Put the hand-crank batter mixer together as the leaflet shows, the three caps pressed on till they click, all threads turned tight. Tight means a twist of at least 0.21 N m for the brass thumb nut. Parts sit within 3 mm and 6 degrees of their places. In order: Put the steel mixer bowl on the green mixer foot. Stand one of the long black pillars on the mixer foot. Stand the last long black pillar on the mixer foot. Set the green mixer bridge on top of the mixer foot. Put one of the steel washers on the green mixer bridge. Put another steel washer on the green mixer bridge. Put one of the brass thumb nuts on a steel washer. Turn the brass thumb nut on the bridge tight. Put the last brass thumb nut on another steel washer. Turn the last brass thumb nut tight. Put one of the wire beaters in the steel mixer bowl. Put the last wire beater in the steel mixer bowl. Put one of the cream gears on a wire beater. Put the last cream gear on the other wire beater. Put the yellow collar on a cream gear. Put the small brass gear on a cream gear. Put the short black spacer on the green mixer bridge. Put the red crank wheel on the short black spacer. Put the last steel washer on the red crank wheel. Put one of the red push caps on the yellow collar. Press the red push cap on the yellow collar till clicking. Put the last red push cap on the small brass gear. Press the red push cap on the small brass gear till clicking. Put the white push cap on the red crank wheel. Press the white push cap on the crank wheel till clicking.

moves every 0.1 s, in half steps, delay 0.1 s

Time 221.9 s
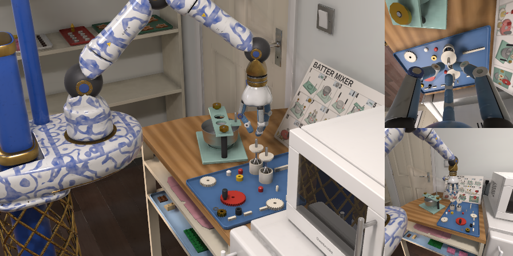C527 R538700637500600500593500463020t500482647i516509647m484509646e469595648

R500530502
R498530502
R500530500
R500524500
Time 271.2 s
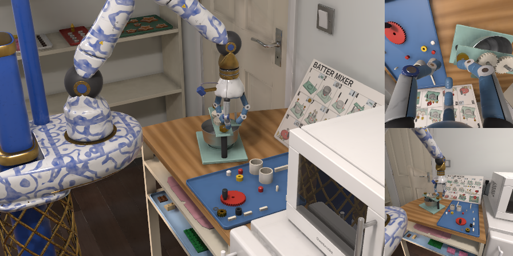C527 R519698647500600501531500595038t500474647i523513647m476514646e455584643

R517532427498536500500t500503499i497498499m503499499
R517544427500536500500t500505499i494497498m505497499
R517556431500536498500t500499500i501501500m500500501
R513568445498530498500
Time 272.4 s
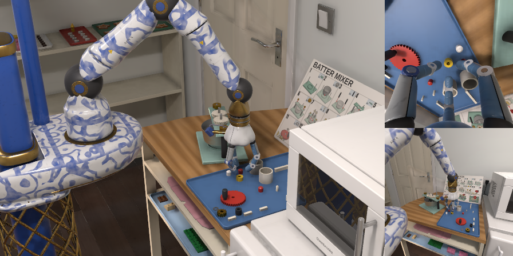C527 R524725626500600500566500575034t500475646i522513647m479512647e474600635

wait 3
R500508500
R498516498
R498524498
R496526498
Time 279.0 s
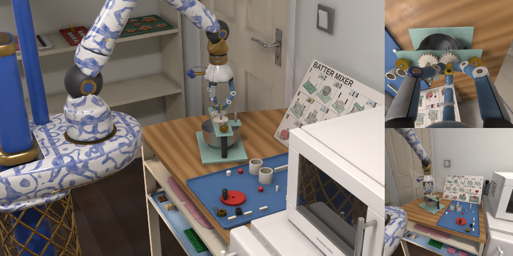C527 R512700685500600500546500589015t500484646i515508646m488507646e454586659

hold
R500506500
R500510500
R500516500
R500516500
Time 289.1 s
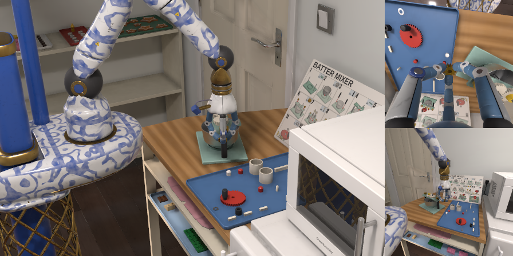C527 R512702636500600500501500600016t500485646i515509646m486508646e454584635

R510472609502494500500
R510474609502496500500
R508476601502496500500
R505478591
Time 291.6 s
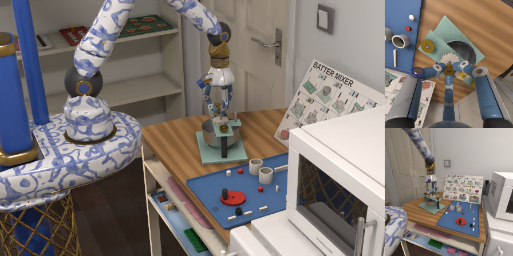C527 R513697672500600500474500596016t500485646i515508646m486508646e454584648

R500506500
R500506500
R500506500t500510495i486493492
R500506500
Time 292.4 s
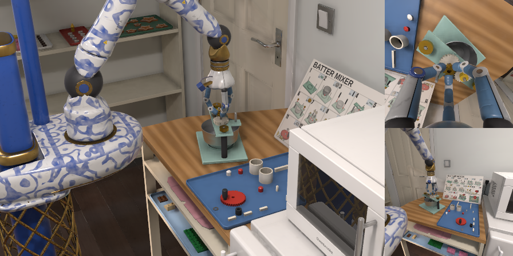C527 R512700672500600500474500596016t500485646i515508646m486508646e455585649

R500510500
R500516500
R500516500
R500514500
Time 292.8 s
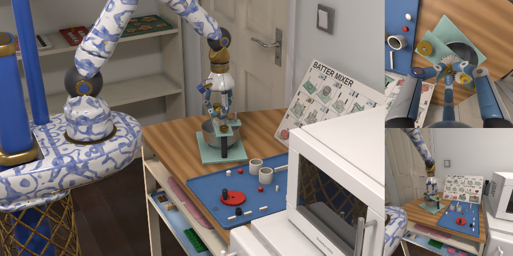C527 R513702672500600500474500596016t500485646i515508646m486508646e456585649

R500508500
R498504500
hold
hold
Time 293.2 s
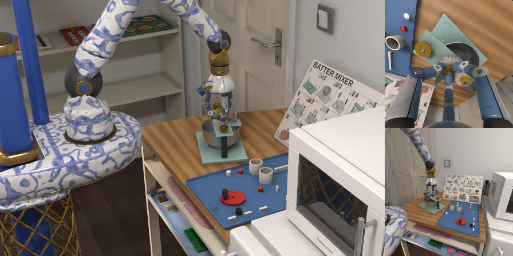C527 R512704673500600500474500597016t500485646i515508646m486508646e457586649

hold
Rt500505498i493496497m507496497
Rt500500501i499500500m501500500
Rt500499500i501500500m499500500
Rt500498500i501501500m499501500
Rt500498499i501501499m498501499
Rt500497500i502501500m497501500
Rt500491500i507504500m493504500
Rt500490500i508505500m492505500
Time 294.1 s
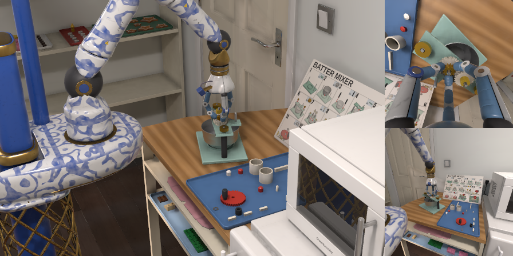C527 R512704673500600500474500597021t500482646i517509646m483509646e457586649

Rt500490500i508505501m492505501
Rt500498500i507504501m494504501
Rt500501500i501501500m499502500
Rt500503500i497499500m502499500
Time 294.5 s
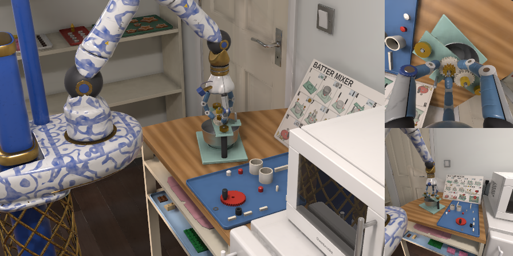C527 R512704673500600500474500597041t500472646i525514647m475514647e457586649

Ri496498500
hold
Rm501499500
R500492500
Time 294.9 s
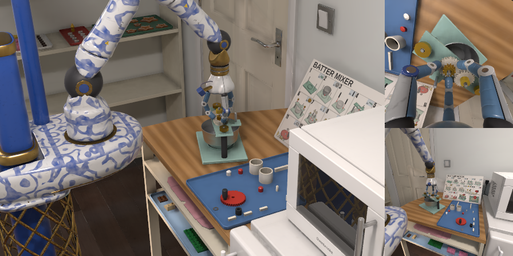C527 R512704673500600500474500597036t500475646i522513647m477513647e457586649

R500478500m501500500
R501466488
R503462470
R505472444t500501500i499499500m501499500
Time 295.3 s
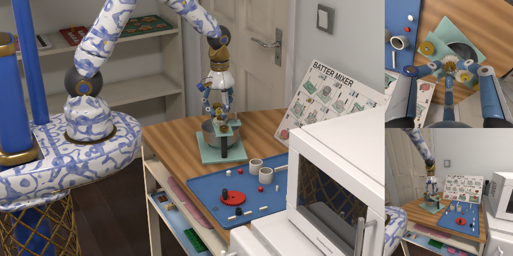C527 R513699671500600500474500597035t500475646i522513647m478513646e455585648

R506492418t500503499i495497498m504497498
R507512402t500502500i498499500m502499500
R508522396i498499499m502499499
R508526394500502500500t500505499i494496498m506497498
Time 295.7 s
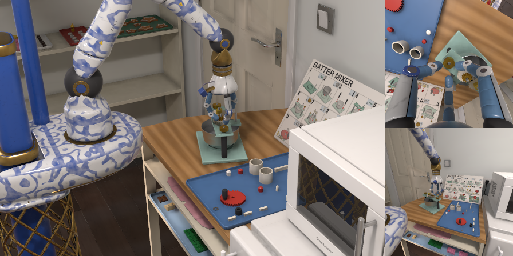C527 R514698654500600500474500596030t500477646i519511646m480511646e453583642

R506526394t500501500i500499500m501500500
R508526396t500504499i495497499m505497499
R508526396498502500500t500499501i503502502m498501502
R508526396
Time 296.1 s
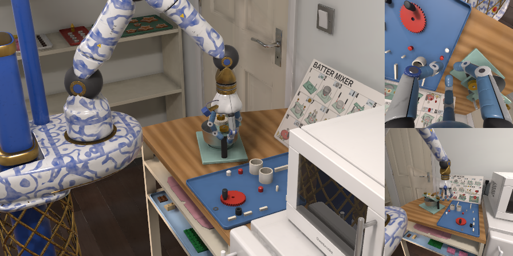C527 R516704632500600501475499597022t500480646i516509645m484509645e456585634

R508526396t500498501
R506526396
R506526396500502500500
R508526396
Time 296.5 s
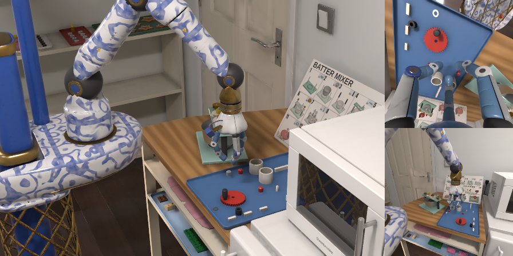C527 R518709610500600500476500597027t500478647i519511647m482511647e460589624

R508526398
R507528402498502500500
R507530410
R505532428
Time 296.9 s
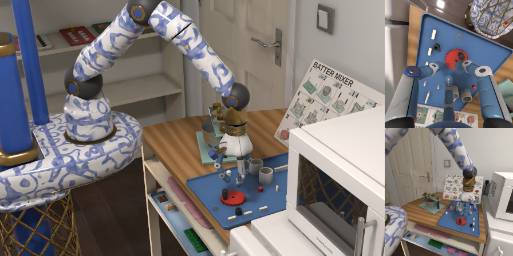C527 R520715589500600501477499597027t500478647i519511647m482511647e464596612

R503536452
R502534476e517524490
R501528492
R500516500
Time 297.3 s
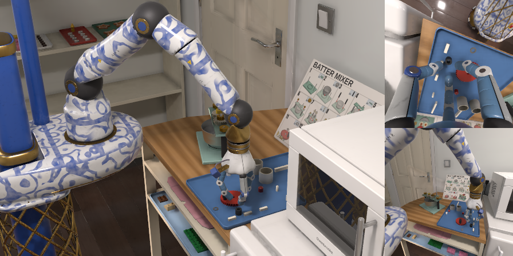C527 R521722581500600500477500597027t500478647i519511647m482511647e467603606

hold
R500500500
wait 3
R500508500
R500518500
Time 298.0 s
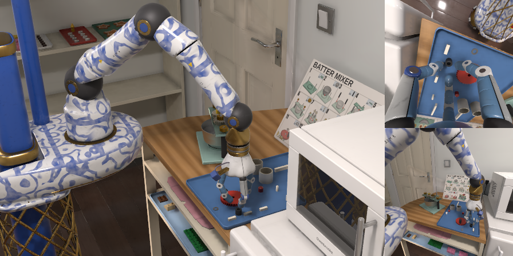C527 R520724581500600500477500597027t500478647i519511647m482511647e468604606

R500526500
R500528500
R500526500
R500522500
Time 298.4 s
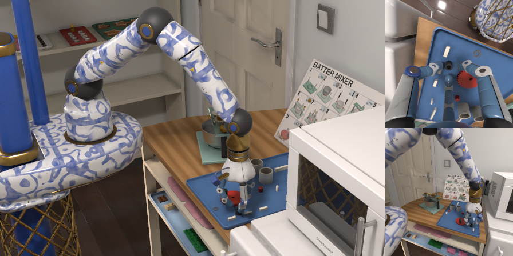C527 R521728581500600500477500597027t500478647i519511647m482511647e470607605

R500516500
R500510500
hold
R498502500
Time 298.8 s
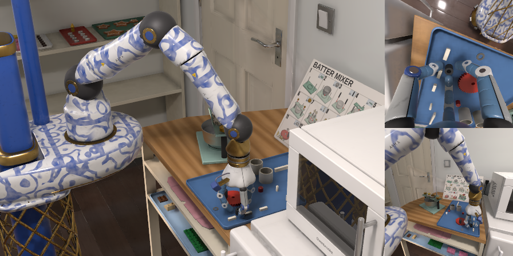C527 R521732581500600500477500597027t500478647i519511647m482511647e471609604

Rt500503500i497499500m502499500
R500500500t500505500i496497500m504498500
Rt500505500i495497500
Rt500505500i495497500m504497500
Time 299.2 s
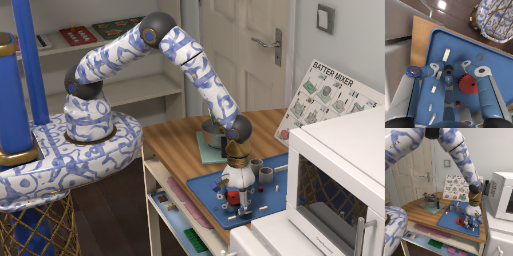C527 R520732581500600500477500597023t500481647i517510647m483510647e471609604

Rt500505500i495497500m504497500
Rt500505500i495497500m504497500
Rt500501499i498499499m502499499
Rt500505497i493496496m507496496
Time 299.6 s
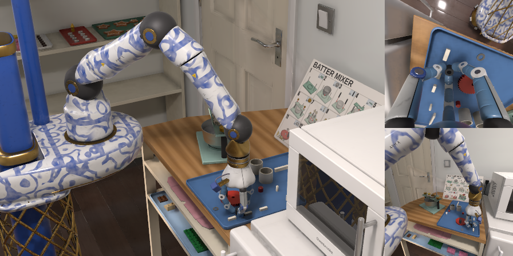C527 R520732581500600500477500597014t500486647i513508648m486508647e472609604

Rt500509495i488493493m512494493
Rt500511495i486492492m514492492
hold
hold
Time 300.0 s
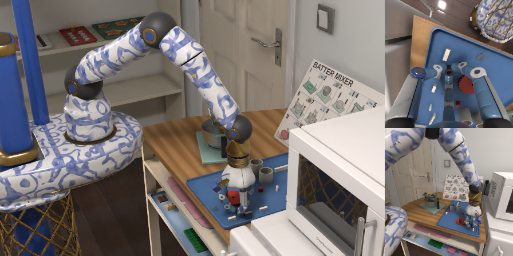C527 R520732581500600500477500597012t500487646i512507647m487507646e472609604

R500486500i486493492
R500472502
R499456510500502500500
R502446524500506500500
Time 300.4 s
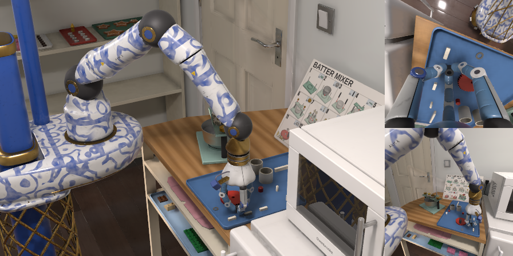C527 R521730581500600500477500597012t500487646i512507647m487507646e470607605

R505444551500510500500
R505448577500514500500
R507454593500518500500
R508462601500522500500
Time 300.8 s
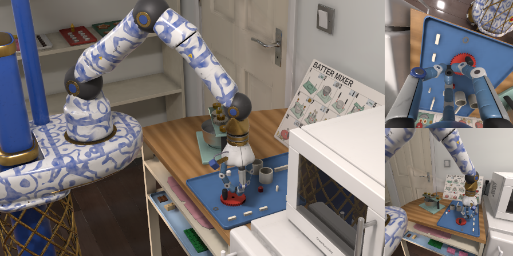C527 R521719590501600500484500599012t500487646i512507646m487507646e467599612

R508466605502524502500
R508468605502524502500
R506468605502524500500
R506468605500526500500
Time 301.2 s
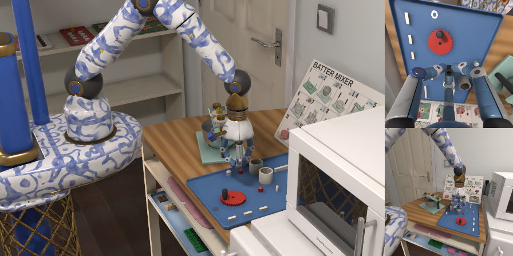C527 R522711612500600500500500600012t500487646i512507646m487507646e465593625

R508468605500526500500
R508468605502526500500
R508468605502526500500
R508468605500526500500
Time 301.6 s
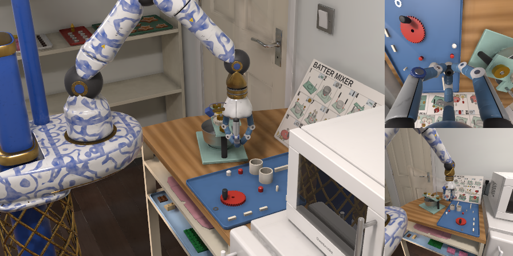C527 R523705634500600500519500598012t500487646i512507646m487507646e462589637

R508470605500524500500
R508470603502522500500
R507470597502518500500
R506472589500514500500
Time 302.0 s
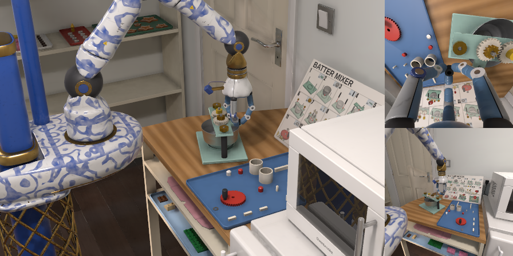C527 R525698656500600500536500593012t500487646i512507646m487507646e460588647

R505480573500510500500
R503488557502508500500
R503498534
R500506516
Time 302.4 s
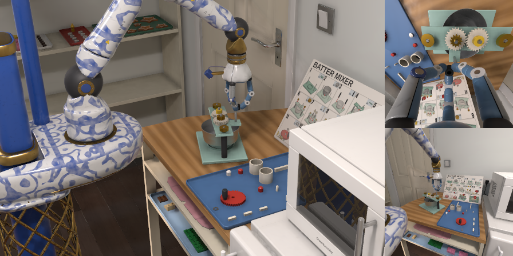C527 R526694672500600500544501590012t500487646i512507646m487507646e459588654

R502506504
hold
R500500500500502498500
hold
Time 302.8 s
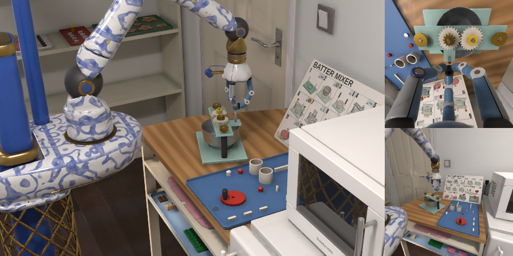C527 R526695674500600500544500590012t500487646i512507646m487507646e460589655

R500500500500500500500i487492492m514494492
hold
hold
R500498500
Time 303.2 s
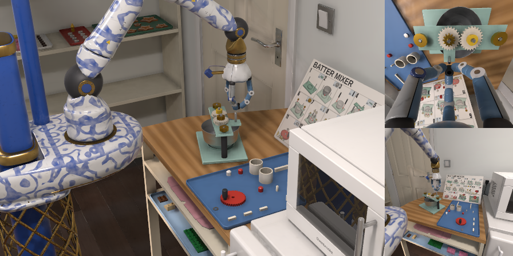C527 R526695674500600500545500589012t500487646i512507646m488507646e460589655

hold
R496504500
R494510499
R494510499i485494492m512492493
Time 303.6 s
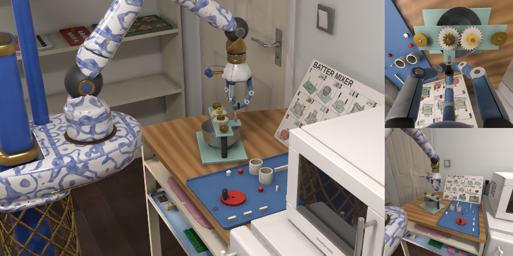C527 R525695674500600500545500589012t500487646i513506646m488508646e460589655

R494510499
R496508500
R498506500
hold
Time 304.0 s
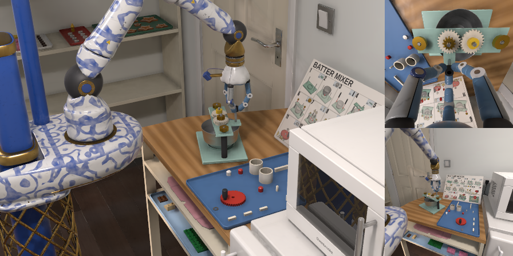C527 R524697674500600500545500589012t500487646i512507646m488507646e460589655

R500504500
R500506500
R500506500
R500506500
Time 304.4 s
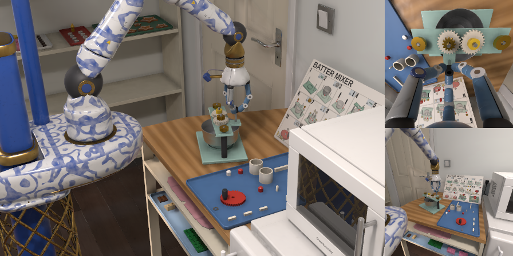C527 R524698674500600500545500589012t500487646i512507646m488507646e460589655

R498506500
hold
R500502500
hold
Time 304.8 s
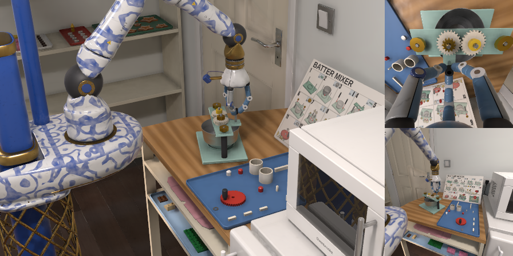C527 R524699674500600500545500589012t500487646i512507646m488507646e461590655

hold
R500504500
R500510500
R500520500
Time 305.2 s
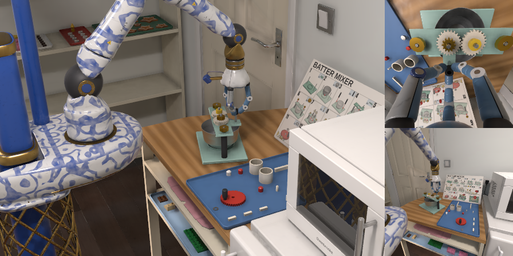C527 R524700674500600500545500589012t500487646i512507646m488507646e461590655

R500524500
R498524500
R498522500
R500516500
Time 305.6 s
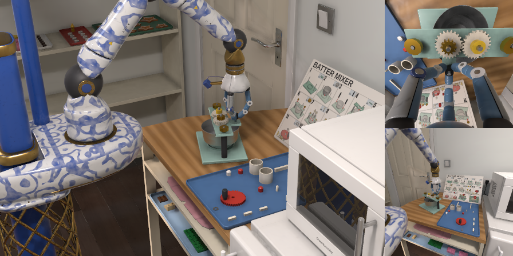C527 R524704674500600500545500589012t500487646i512507646m488507646e463592656

R500510500
R500504500
hold
hold
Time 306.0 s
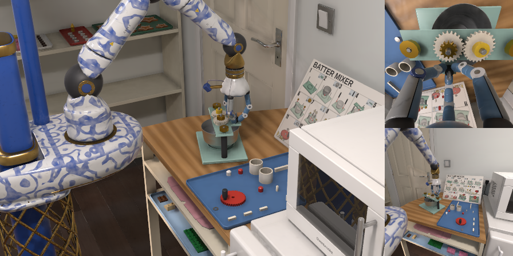C527 R524707674500600500545500589012t500487646i512507646m488507646e464593656

Rt500505498i492497496m506496497
Rt500501500i499500500m501500500
Rt500499500i501500500m499500500
Rt500498500i502501500m499501500
Rt500498499m499501499
Rt500497500i502501500m498501500
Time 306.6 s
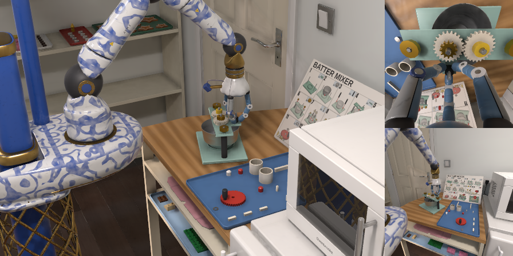C527 R524707674500600500545500589016t500484647i514508647m486508647e464593656

Rt500496500i504502500m496502500
Rt500496500m497502500
hold
Ri501501500
hold
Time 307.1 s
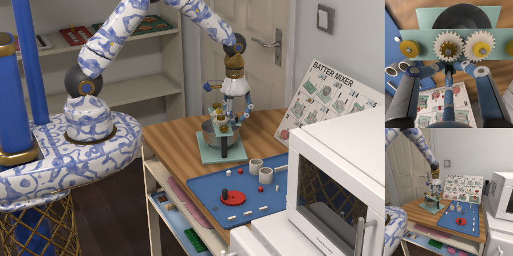C527 R524707674500600500545500589025t500480646i518510647m482510646e464593656

hold
R500486500
R500470500
R498450496500504500500
R499440488500510500500t500497500i503502500m497502500
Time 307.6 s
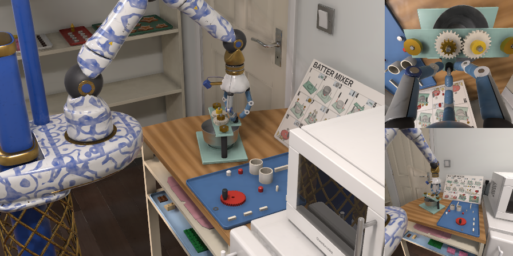C527 R524703674500600500545500589025t500480646i518510647m482510646e463591656

R496446457500520500500t500491500i508505500m492504500
R493462427500528500500t500486500i512507500m488507500
R492488413500534500500t500483500i515509500m485508500e484486480
R492508415500536502500t500482500i516509500m484509500
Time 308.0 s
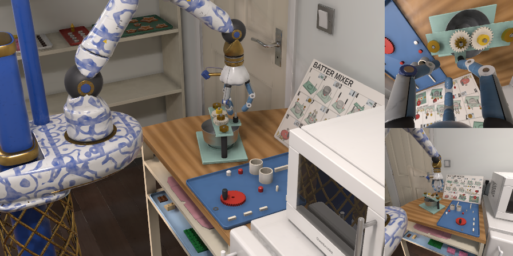C527 R523693663501600500558499581045t500469646i526515647m474515646e457586652

R491522423500538502500t500484500i515509500m485509500
R493526425498538500500i510506500m490506500
R493526429498538500500
R492526435500536500500
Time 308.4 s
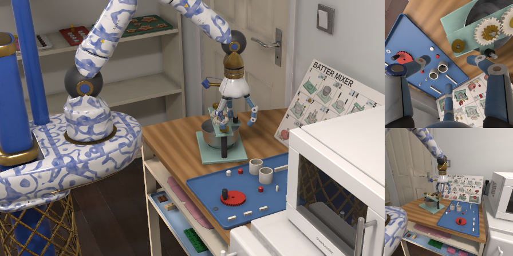C527 R522698647500600500578500562081t500451646i542524647m458524646e457586648

R494526435500536500500
R494526435500536500500
R492526435498538500500
R492526435498538500500
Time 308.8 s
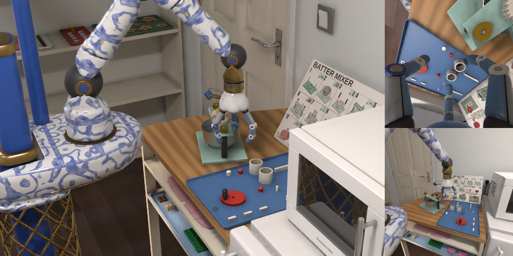C527 R521703634500600500592500539083t500450646i543525647m457525646e460588645

R492526433500536500500
R495528431500536498500
R493530427500536498500
R491532425498536500500
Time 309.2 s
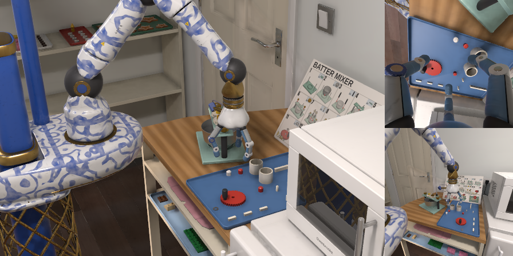C527 R520709619500600500599500513083t500450646i543525647m457525646e464590640

R493532423498534500500
R493530423500530500500
R492530435500524500500
R495528451500516500500
